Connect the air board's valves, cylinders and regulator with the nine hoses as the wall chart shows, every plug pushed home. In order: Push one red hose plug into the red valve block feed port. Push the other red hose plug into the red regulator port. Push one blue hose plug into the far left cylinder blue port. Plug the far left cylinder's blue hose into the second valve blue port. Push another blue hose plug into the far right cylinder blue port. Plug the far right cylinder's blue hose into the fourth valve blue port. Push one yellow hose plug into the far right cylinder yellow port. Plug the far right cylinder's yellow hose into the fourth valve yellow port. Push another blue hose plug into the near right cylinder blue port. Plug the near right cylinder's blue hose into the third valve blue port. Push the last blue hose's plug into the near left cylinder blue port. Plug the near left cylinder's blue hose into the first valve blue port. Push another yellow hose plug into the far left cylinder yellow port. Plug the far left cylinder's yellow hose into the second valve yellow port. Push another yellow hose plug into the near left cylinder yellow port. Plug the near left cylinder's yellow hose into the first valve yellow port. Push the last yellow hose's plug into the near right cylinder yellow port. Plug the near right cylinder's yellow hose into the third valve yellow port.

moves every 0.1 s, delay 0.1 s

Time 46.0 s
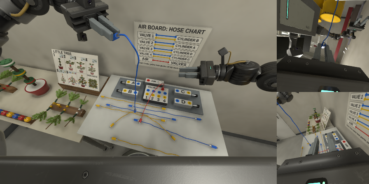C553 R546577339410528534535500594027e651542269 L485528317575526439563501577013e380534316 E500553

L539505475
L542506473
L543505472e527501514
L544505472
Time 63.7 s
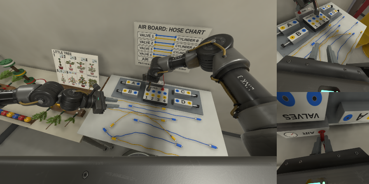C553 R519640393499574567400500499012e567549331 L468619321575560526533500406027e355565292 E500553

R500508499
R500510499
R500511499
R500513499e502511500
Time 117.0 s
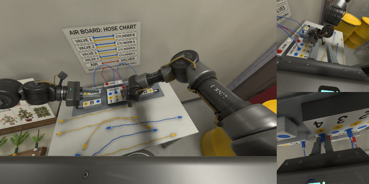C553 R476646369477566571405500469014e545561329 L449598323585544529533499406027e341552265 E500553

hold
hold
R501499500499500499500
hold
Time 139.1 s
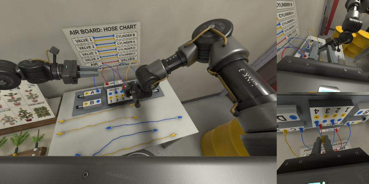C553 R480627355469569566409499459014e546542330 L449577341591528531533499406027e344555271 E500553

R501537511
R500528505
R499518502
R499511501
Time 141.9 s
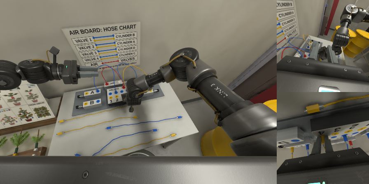C553 R479647359478571567405500469014e543559328 L449577341591528531533499406027e343555271 E500553

hold
hold
R500500500
hold
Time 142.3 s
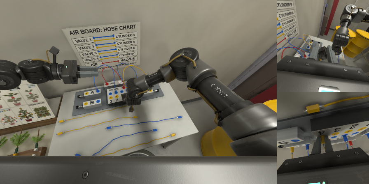C553 R479647359478571567405500469014e543559329 L449577341591528531533499406027e343555271 E500553

hold
hold
R500500500500500500514
R500500500500500500511
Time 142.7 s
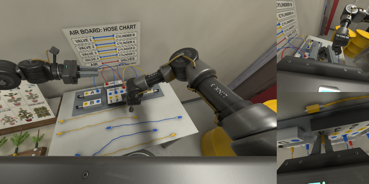C553 R479647359478571567405500469014e543559329 L449577341591528531533499406027e343555271 E500553

hold
hold
R501498499
R503491493499500500500
R506482486
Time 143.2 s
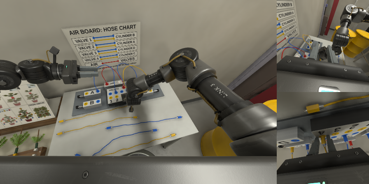C553 R479647359478571567405500469025e543559329 L449577341591528531533499406027e343555271 E500553

R508469477500499500500
R510460469503496501500
R510450462507488503500
R512446459509482506500e517464503
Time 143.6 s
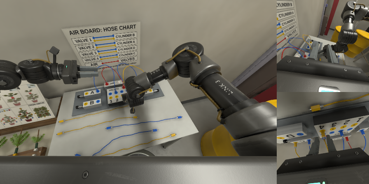C553 R482635349475570567406499466025e545550330 L449577341591528531533499406027e343555271 E500553

R516451467506485514500e546476505
R521460475500491521500e582496504
R524467484494498526503e615529498 L504501500
R525471491488503529500e629557481 L512504499
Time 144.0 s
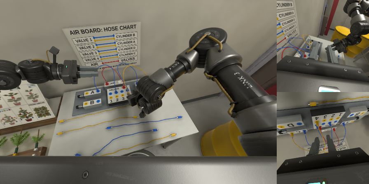C553 R488617337451558565415484450025e572547331 L449577341591528531533499406027e344555272 E500553

R525473495484507531500e619573465 L519508497
R526474498479509534500e601564453 L530513494500500501500
R526474498475509536500e584544449 L540518491499501502500
R527475500471508536500 L552524489498502504500
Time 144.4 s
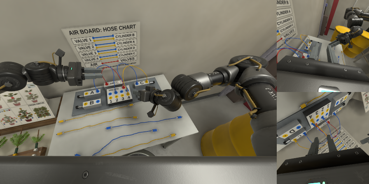C553 R497607335435549558426441468028e610568316 L457580339591529531533499405027e346557279 E500553

R528476501468507535500 L560528488498503507500
R529479502466505533500 L564530487498503509500
R529480502464504532500 L566531486497504510500e549511561
R529480502463504529500 L565531486497504510500e557508560
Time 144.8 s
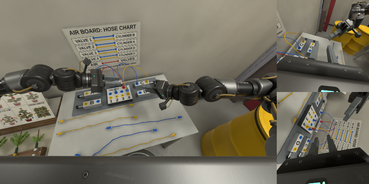C553 R508599335420538546460408507028e630568299 L481591334589538527529499404027e361563300 E500553

R529480502461505526500 L564530487498504510500e564507556
R529481502459507523500 L564530486498503510500e570506552
R529482503458509521500 L565530486497503510500e575504547
R529482503458511518500 L564530486497504510500e579502539
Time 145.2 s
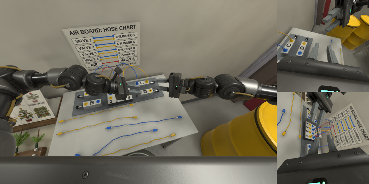C553 R519591336411530535495417556028e641563287 L506603329584550521524500403027e388566320 E500553

R530482504458512517500 L564530486498504510500e582500532
R530482504458513516500 L563530486498504511500
R531482504458513515500 L563530486498504511500
R532481505463511513500 L564529487499504510500
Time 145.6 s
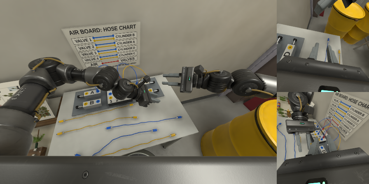C553 R531584337410528534522462590028e647558278 L531615323578562514519499402027e420566330 E500553

R533482505471509511500 L563530486499503509500
R528484504481506507500 L559530487499502506500e571508495
R522487503490503504500 L554530489499501504500e562512490
R513492502496501501500 L542529493500501502500
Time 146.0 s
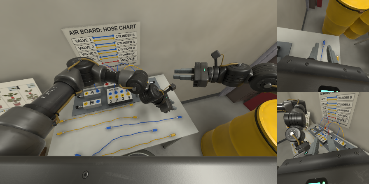C553 R543578339410528534535498594028e650554269 L555627318571569510514500401027e448569329 E500553

R507495502 L531527495500500501500
R502497501 L517523498
R500499500500500500500 L509519500
L503514501
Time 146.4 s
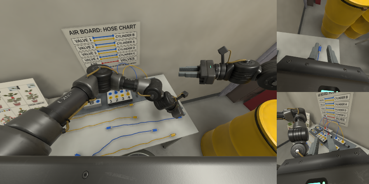C553 R546576339410528534535500594028e651553268 L566637316570571510514500401027e458576325 E500553

L501509500
R500500500 L500504500
hold
hold
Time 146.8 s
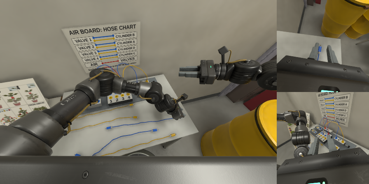C553 R546576339410528534535501594028e651554268 L567640316570571510514500401027e458578324 E500553

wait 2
L501508501
L502518502
L503528502e504515493
L503532501
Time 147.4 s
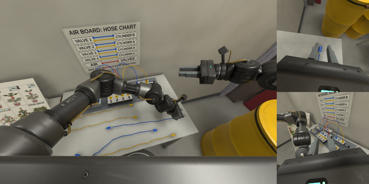C553 R546576339410528534535500594028e651553268 L568644317570571510514500401027e459582323 E500553

L503531501
L502528501
L501522501
L500517500
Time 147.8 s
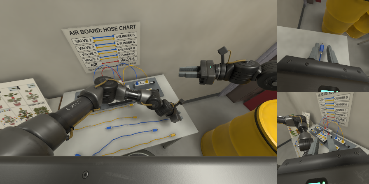C553 R546576339410528534535501594028e651554268 L569656317570571510514500401027e460589319 E500553

L500510500
L500505500
hold
L500502500500500500472
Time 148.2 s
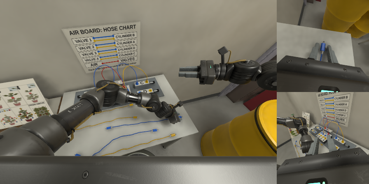C553 R546576339410528534535501594028e651554268 L569660317570571510514500401027e460591318 E500553

hold
hold
hold
L500500499
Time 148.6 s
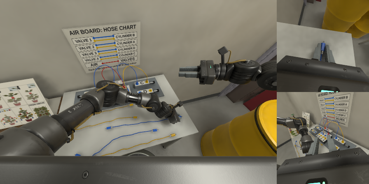C553 R546576339410528534535500594028e651554268 L569660318570570510514500401013e461591318 E500553

hold
hold
hold
L501489500
L504476501e503481508
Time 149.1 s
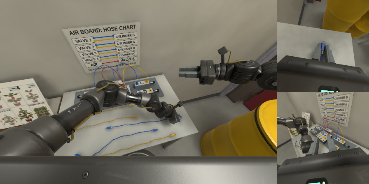C553 R546576339410528534535501594028e651554268 L569660317570571510514500401013e460590319 E500553

L510458503500498500500
L514450506500495500500
L510452513500487500500
L497462521502481501500
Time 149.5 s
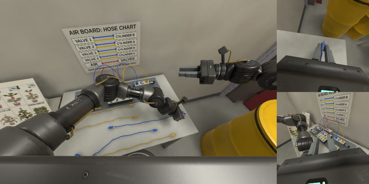C553 R546576339410528534535501594028e651554268 L573644319570570513519500402013e464580322 E500553

L473472522511485505500e493477510
L451478519521495510500e484469514
L444484514530508517500e485461515
L449487511533518522500e493456511
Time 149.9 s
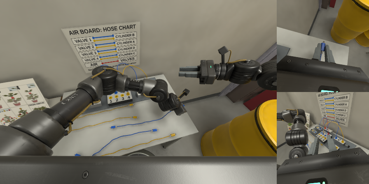C553 R546576339410528534535501594028e651554268 L561633326561571536532519407013e459569326 E500553

L456489509533523527500e504453506
L457489509532524530500e509454502
L458490509530524532500e514456498
L457490509528524533500e516457495
